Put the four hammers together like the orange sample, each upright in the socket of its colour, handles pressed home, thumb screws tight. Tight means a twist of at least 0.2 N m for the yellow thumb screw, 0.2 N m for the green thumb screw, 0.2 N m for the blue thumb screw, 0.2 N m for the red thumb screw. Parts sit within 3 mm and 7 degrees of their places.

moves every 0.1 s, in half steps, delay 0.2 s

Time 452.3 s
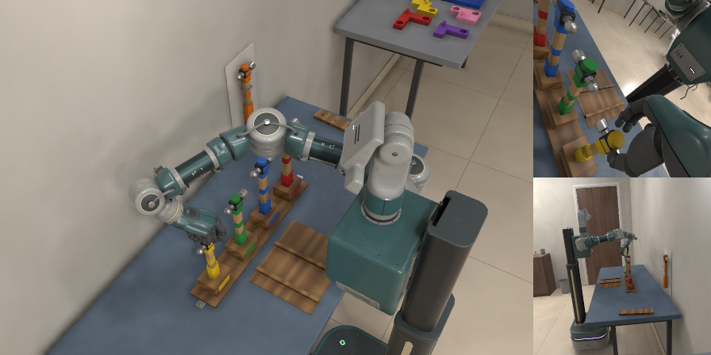C548 R447761439504600501597496524036t515521625i524572626m506572626r490540565l479540559e489698470

R502500499502392499500e505486503
R504498499502394499500e506502523
R504500499502394499500e512512542
R502500499502394499500e515508548
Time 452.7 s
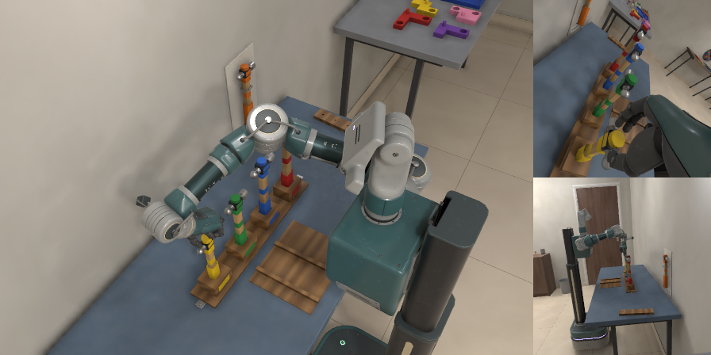C548 R447761440502600503552496585036t515521625i524572626m506572626r490540566l479539560e490695470

R501498498500394500500e522506558
R501498498500394500500e528506565
R502500499500392500500e540486568
R502498499502392501500
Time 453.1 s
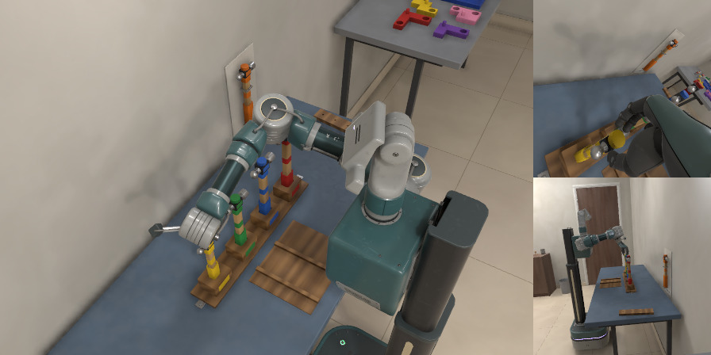C548 R447761439499600504477496597036t515521625i524572626m506572626r490540566l479539560e494696482

R502498499502394501500
R502500499502394499500
R502500501499394498500
R502498501500394500500
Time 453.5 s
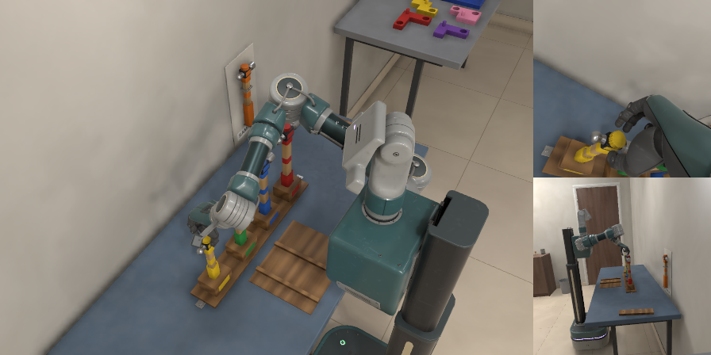C548 R447761439497600503415496552036t515521625i524572626m506572626r490540566l479539560e505692498

R500500500500396500500
R499502498499398498500e559502548
R498500499499416498500
R496496499498438501500e525496516
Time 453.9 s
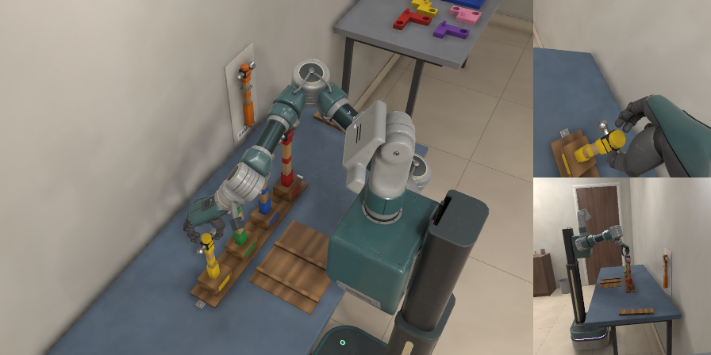C548 R448761440497600500402497479036t515521625i524572626m506572626r490540566l479539560e519694511

R498500499498464501500
hold
hold
hold
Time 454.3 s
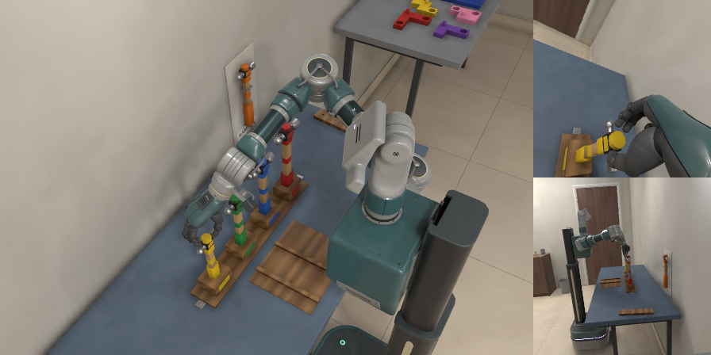C548 R447761440497600498413496451036t515521625i524572626m506572626r490540566l479539560e523694513

R501500498500500500500t500503500i500498500m500498500
R499502496t500510498i499495499m500495498r500501499l500500499
Rt500505500i500494500m500495500r500501501l501500500
Rt500504500i500495500m500495500
R501500498t500497501i500496501r500500501l500500501
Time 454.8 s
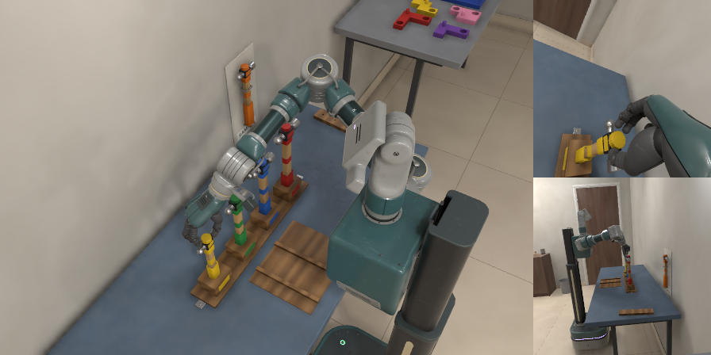C548 R447761440497600498413496451025t515527624i524567625m506567625r490540566l479539559e522694513

Rt500505499i500497499m500497499
Rt502519494i499491497m500492496r500500497l500500498
R501500498500504500500t503531488i498485494m500486494
R501498498500522500500t503528489i498486495r500500497
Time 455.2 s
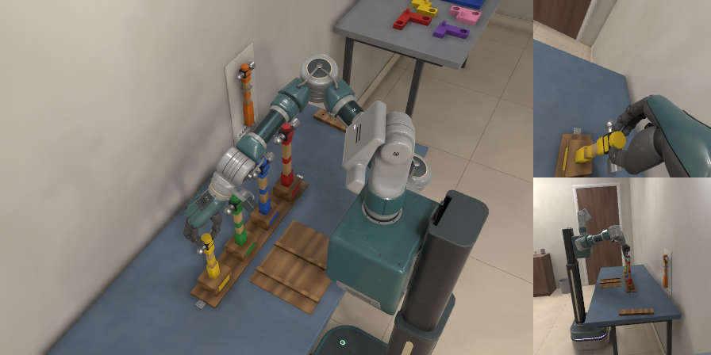C548 R447761440497600498413496451019t515530624i524563625m506564624r490540565l479539559e522694513

R501498496502546499500t502526491r500500497l501501497
R500498494500574500500t503525491e468514482
R500498494501596502500t503523492i498488497m499488496r500500497
R499498496499608502500t504520493i498490497m499490496r500500497l500500498
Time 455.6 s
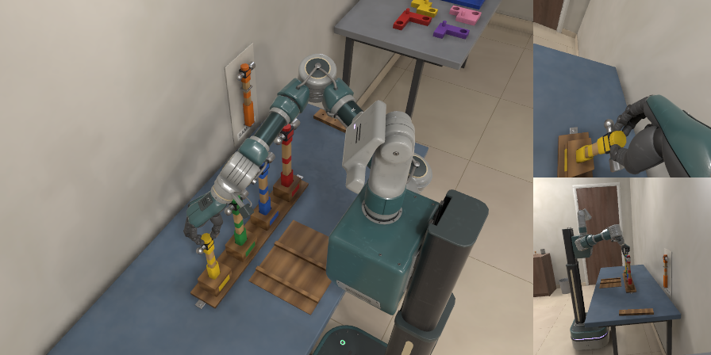C548 R447761439497600499402497480018t514530624i524562625m507564624r490540562l479540556e519694511

R499498496501610502500t503517495i498492498m499492497l500500498
R499500496500610500500t503514496i498493498m500493497r500501497l500500498
R501500496500610500500t503512497i499494498m500494498l500501498e431488409
R501500498500612500500t503511497i499495498l500501498
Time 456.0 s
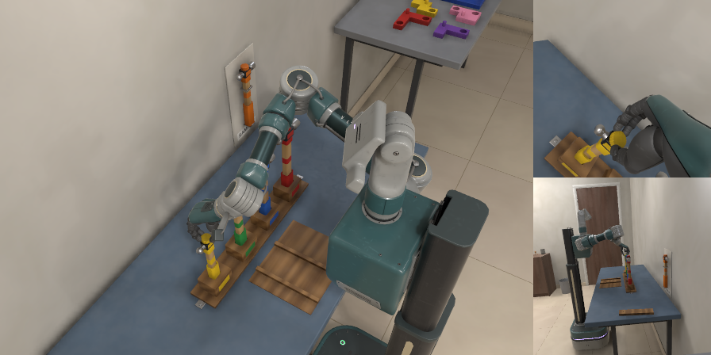C548 R447761439496600502416496555019t514530624i524563625m506564625r491541559l479540553e505694498

R501500498499612498500r499501498e443528422
R501500498499610498500t502510497l500501499
R501500498499610498500t502512497i499494498r499501499e461528436
R503500497499610498500t502514496i499493498m500493497r500501499e471498433
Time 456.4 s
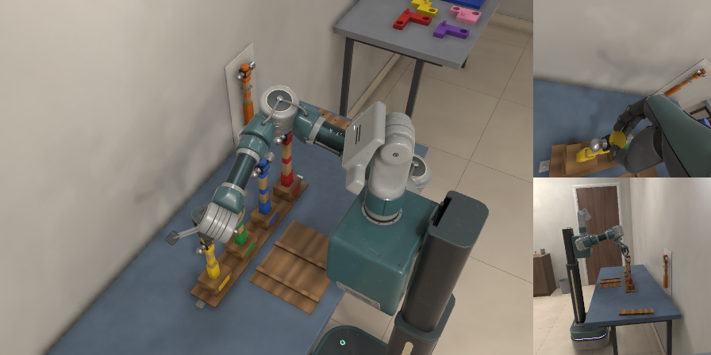C548 R447761440499600504491496600020t515529624i524563625m506564625r490542556l478541551e494697482

R503500497500610500500t502515496m500492497e481480439
R501498498500608500500i499492498e489482451
R501500498498608501500t502516495e490494465
R502500499498608501500t502515496e494508485
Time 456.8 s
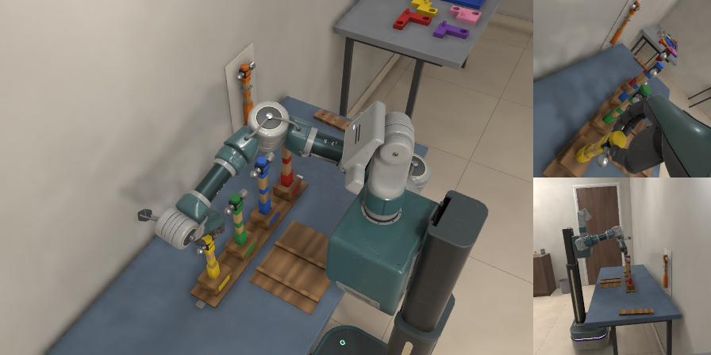C548 R447761439502600504557496582019t515530624i524563625m506564625r490543556l478542551e489695469

R502498499498608501500t502514496i498493498
R502498499498608501500e501546535
R502500499498610501500t502513496m499493497e510558557
R503500503500610500500i499494498m500494498
